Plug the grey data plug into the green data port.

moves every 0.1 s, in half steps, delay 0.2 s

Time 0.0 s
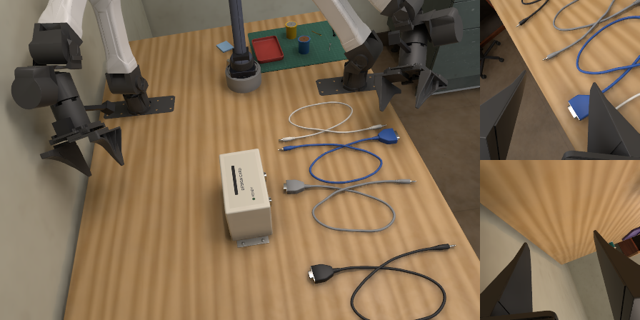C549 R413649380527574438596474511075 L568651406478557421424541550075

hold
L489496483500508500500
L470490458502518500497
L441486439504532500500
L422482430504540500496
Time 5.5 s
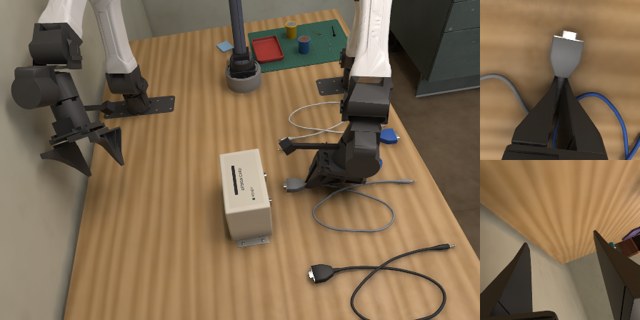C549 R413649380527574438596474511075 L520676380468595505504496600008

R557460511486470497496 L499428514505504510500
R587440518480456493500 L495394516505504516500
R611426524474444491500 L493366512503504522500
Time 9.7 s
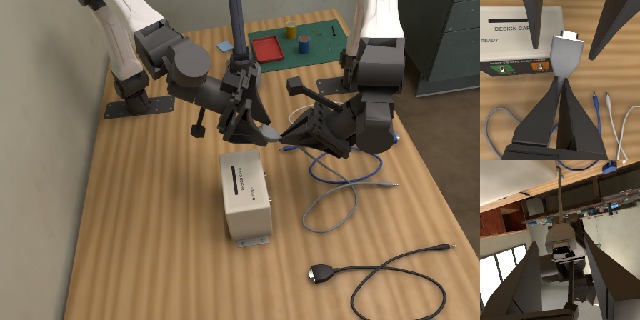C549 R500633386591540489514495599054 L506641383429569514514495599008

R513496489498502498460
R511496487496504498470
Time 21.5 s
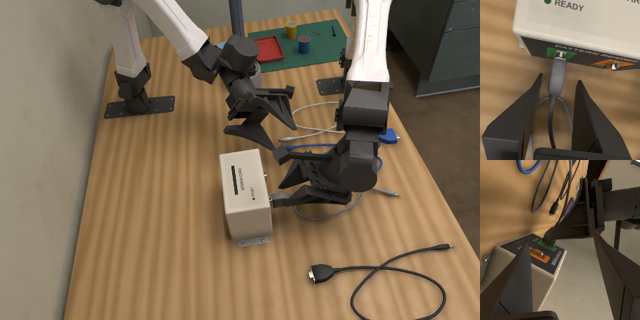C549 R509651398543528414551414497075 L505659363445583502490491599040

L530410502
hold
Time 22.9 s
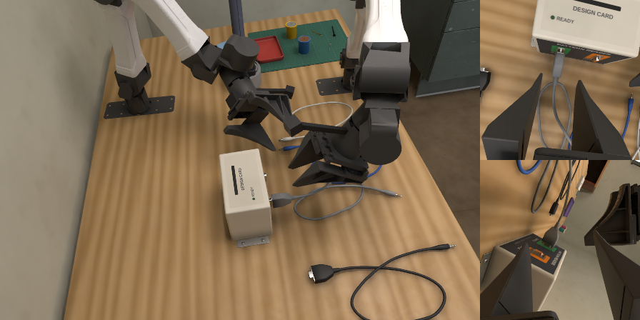C549 R509651398543528414551414497075 L510645363445583499488494599040

done
